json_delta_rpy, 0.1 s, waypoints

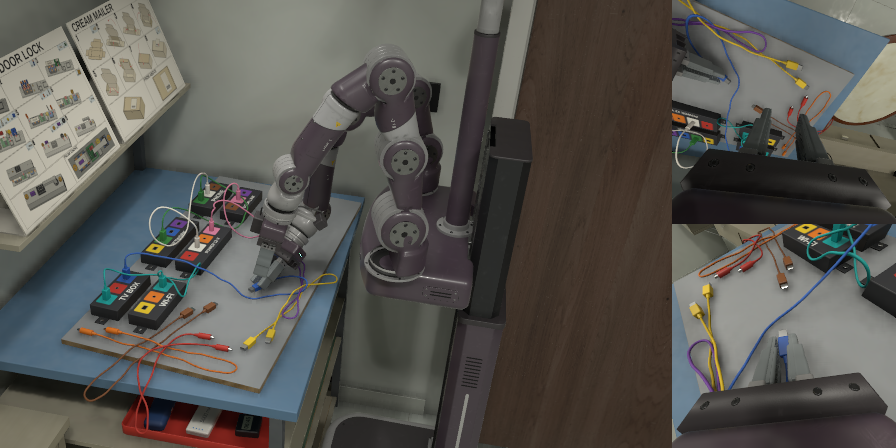R 385 93 33, 44 67 -60, 84 -54 1, 15. L 330 262 203, 24 2 -97, -10 100 0, 36. Base. Camera -19 1512 1074, 14 -85 -51, -98 -19 6

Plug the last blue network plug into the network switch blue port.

{"right": {"position": {"x": -0.4, "y": -0.9, "z": 8.2}, "rotation": {"roll": -0.7, "pitch": 0.3, "yaw": 0.0}, "grip": 0.10}, "left": {"position": {"x": 0.8, "y": 0.2, "z": 0.0}}, "base": {"forward": 0.1, "left": -0.1, "turn_left": 0.0}}
